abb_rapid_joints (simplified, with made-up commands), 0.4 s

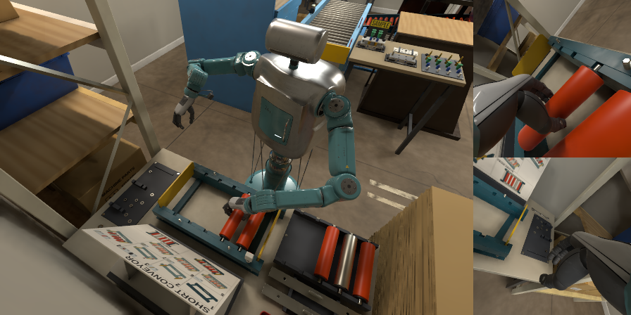R joints 72 57 -53 127 55 -93 58, 479 -243 235, -1 0 -100, 100 -1 -1, 34, tips 15 23 124, 21 71 125, 4 72 125. L joints 59 45 -58 88 82 -59 -41, 541 204 69, 10 4 -99, -36 93 0, 43, tips 15 -18 124, 20 -76 125, 4 -77 125. Torso joints 305. Base. Camera 831 527 941, -43 -49 -76, -76 65 1
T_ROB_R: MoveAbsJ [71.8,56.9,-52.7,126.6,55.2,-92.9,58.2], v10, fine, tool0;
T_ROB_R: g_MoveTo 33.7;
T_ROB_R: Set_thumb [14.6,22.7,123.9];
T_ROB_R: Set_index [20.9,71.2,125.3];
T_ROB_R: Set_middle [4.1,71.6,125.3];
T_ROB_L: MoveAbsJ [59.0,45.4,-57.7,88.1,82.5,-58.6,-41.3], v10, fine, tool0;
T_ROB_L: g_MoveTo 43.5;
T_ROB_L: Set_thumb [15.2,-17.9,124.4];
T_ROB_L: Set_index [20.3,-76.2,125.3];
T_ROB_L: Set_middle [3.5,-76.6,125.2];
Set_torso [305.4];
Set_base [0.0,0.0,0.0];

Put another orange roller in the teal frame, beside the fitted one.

T_ROB_R: g_MoveTo 34.1;
T_ROB_R: Set_thumb [14.8,21.8,124.1];
T_ROB_R: Set_middle [3.6,71.4,125.4];
T_ROB_L: MoveAbsJ [58.9,45.3,-57.7,88.1,82.5,-58.5,-41.3], v10, fine, tool0;
T_ROB_L: g_MoveTo 49.9;
T_ROB_L: Set_thumb [15.2,-14.1,124.6];
T_ROB_L: Set_index [20.3,-78.9,125.5];
T_ROB_L: Set_middle [3.6,-79.3,125.4];
